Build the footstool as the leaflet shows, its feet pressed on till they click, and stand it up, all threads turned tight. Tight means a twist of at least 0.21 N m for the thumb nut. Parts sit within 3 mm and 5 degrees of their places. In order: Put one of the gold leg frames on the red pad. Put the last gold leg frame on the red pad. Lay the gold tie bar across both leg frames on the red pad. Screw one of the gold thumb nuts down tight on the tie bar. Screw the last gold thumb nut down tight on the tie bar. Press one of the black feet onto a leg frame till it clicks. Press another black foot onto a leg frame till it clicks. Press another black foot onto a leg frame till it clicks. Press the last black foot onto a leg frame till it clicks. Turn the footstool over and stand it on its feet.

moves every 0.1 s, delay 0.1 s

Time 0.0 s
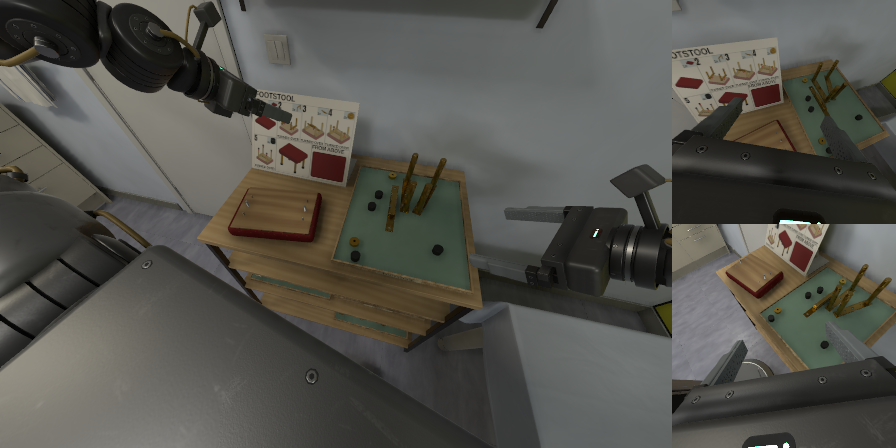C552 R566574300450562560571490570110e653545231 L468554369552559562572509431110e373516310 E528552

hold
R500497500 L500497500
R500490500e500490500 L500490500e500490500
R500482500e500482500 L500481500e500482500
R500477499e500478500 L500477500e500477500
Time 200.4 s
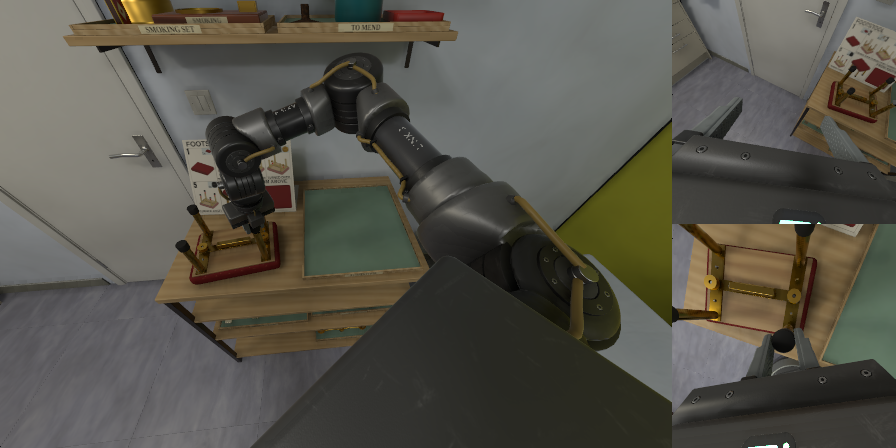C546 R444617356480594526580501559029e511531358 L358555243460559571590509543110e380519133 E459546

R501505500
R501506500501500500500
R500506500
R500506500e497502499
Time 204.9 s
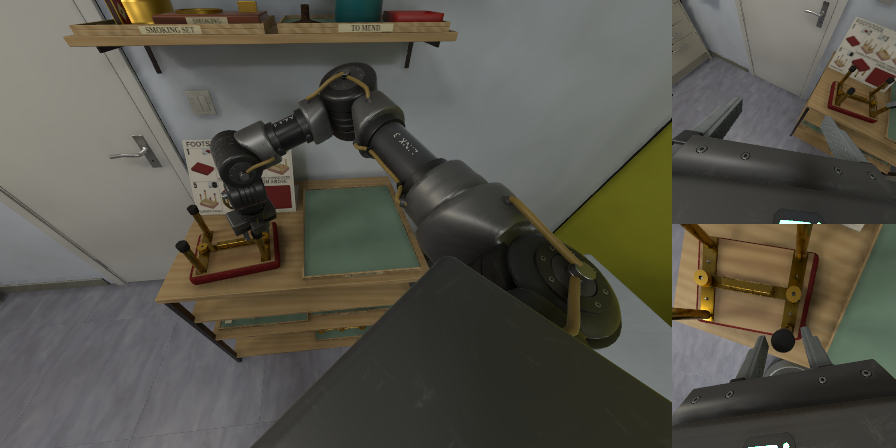C546 R444624356481594527580500560047e509534358 L358556243460559571590509543110e380519133 E459546

R501494499
R501488499
R502484500
R503482499
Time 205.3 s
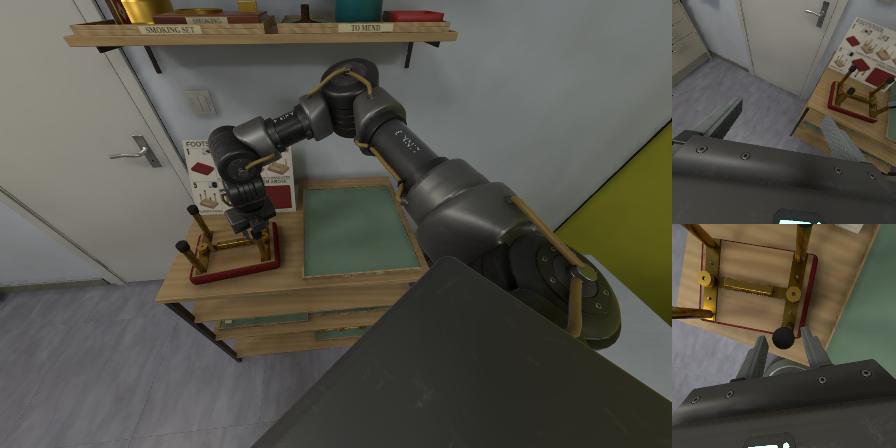C546 R444620356481594527580500560047e510533357 L358556243460559571590509543110e380519133 E459546

R503483499
R502487499
R501490500
hold
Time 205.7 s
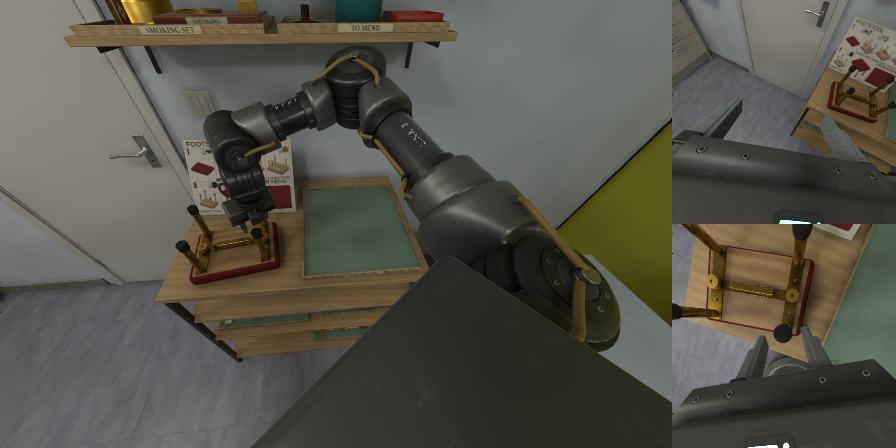C546 R445614355480594527580500560047e511528357 L358556243460559571590509543110e380519133 E459546

hold
hold
B505500500
B517500500
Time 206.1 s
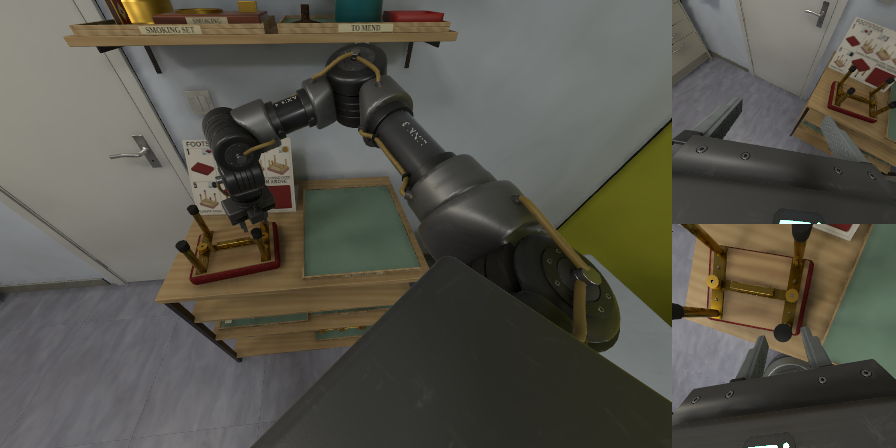C546 R445613356481594527580500560047e511528357 L358556243460559571590509543110e380519133 E459546

B532500500
B540500500
B537500500
B523500500
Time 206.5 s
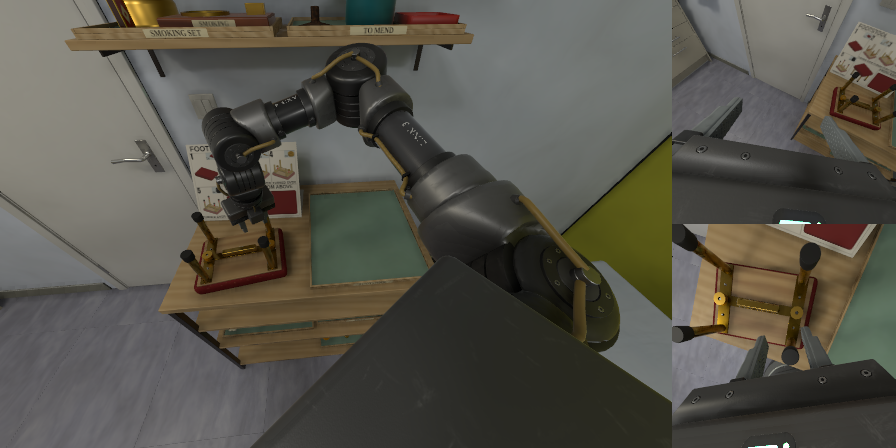C546 R445613355481594527580500560047e513528355 L358556243460559571590509543110e382519131 E459546

hold
hold
hold
hold
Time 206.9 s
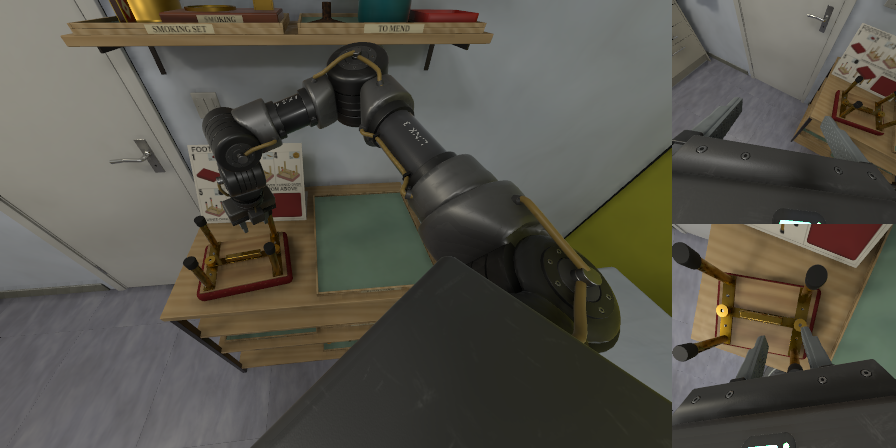C546 R446613354481595526580499560047e513527356 L359556242460559571590509543110e382519131 E459546

hold
hold
hold
hold
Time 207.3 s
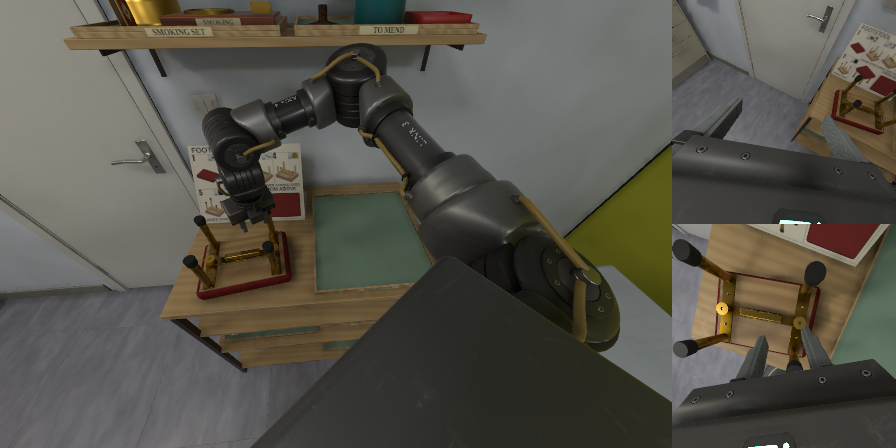C546 R445614355481595526580499560047e513528356 L358556243460559570590509543110e381519132 E459546

hold
hold
R499501501500502500500
R497504503499504500497e496496497
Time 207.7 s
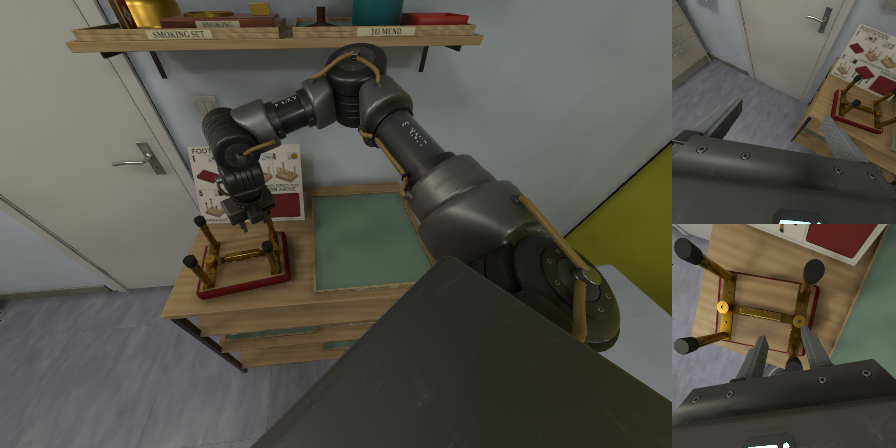C546 R445613356480594527580500560047e511528358 L358555243460558571590509543110e380519134 E459546

R497504501498507500500
R497502500498510501500
R497503499497514501500
R496506500497517501500e488500494
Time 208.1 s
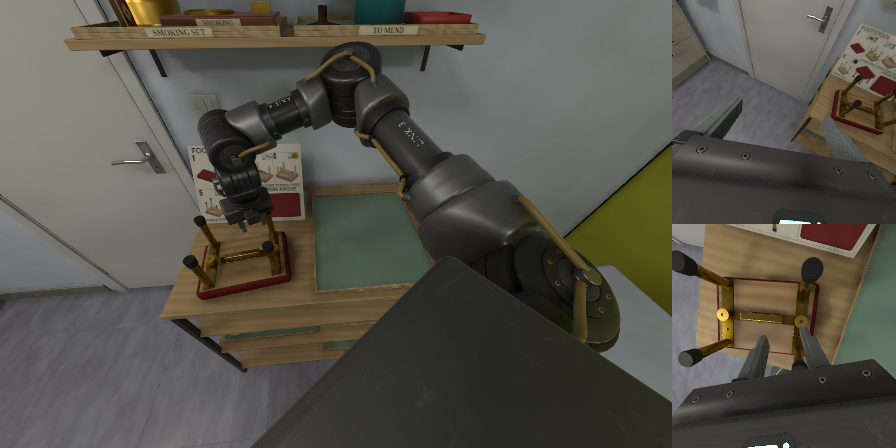C546 R444614356483595526586501550044e509527356 L358556243460559571590509543110e380519133 E459546

R494507501497518501500e486496492
R494507501497518501500e487499493
R494506500497519502500e488505495
R495506499496519502500e489508496
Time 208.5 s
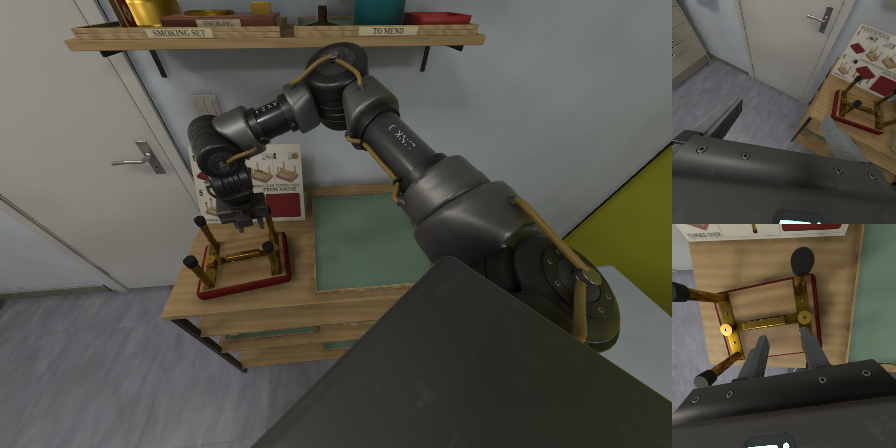C546 R442617356488596526596505527044e504527353 L358556243460559571590509543110e381519133 E459546

R495506500496519501500e489502494
R495507501496518501500e487499492
R493506501497518501500e488502493
R493506500497518502500e490506495
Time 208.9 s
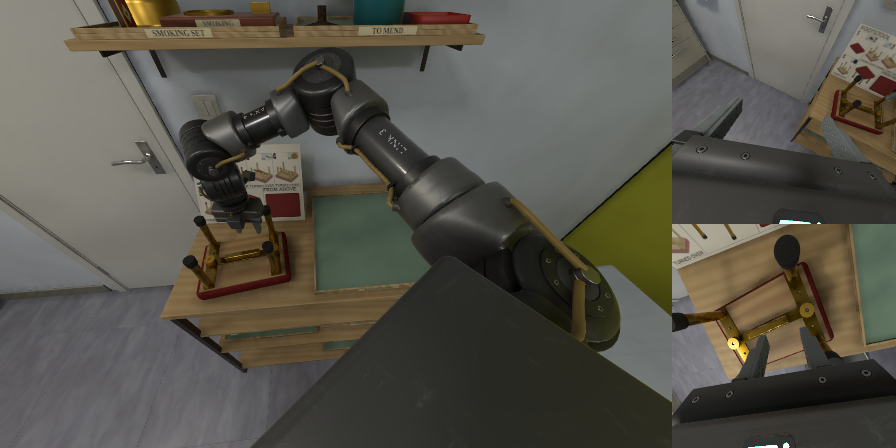C546 R439620356493597523600507500044e499529351 L358556243460559571590509543110e380519133 E459546

R494506499497518502500
R495506500496519501500
R495506500496519501500e489505494
R495507500497518501500e489502493
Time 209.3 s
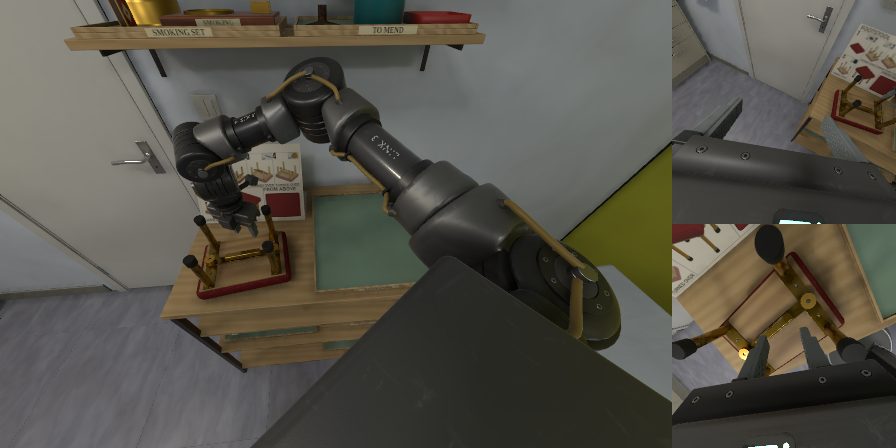C546 R437622356497598519596508473044e495531349 L358555243460559571590509543110e380519133 E459546

R494506500497518501500e491503494
R493506500497518502500e492508496
R494506500496519502500e493509497
R494507500496519501500e493512497
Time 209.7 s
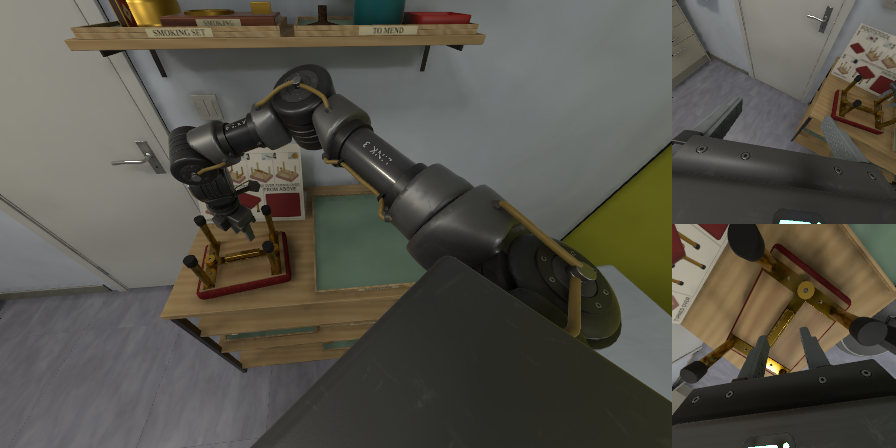C546 R434625356499599516586509449044e492533347 L358556243460559571590509543110e381519133 E459546

R494507500496518501500e492511496
R494507500497518501500
R493506499497518502500
R493506499497519502500e492508495
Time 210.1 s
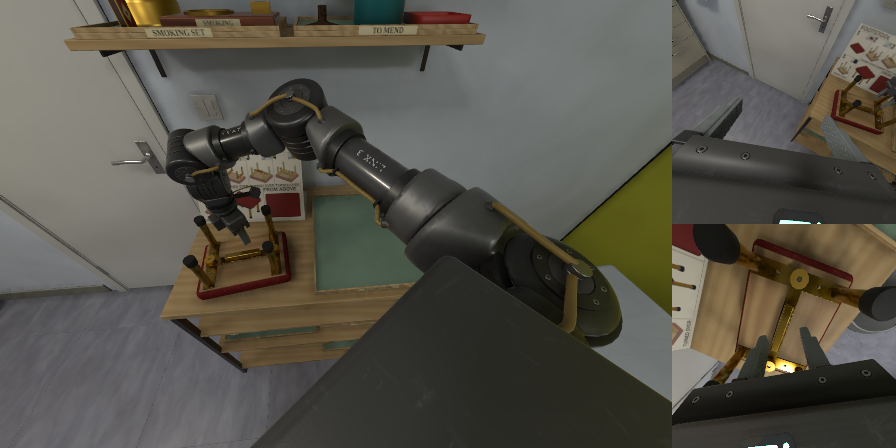C546 R432628356501599510569506428044e488538345 L358556243460559571590509543110e380519133 E459546

R494506500497519501500e491504493
R494506500496519501500
R493506499496518502500
R494506500497517502500
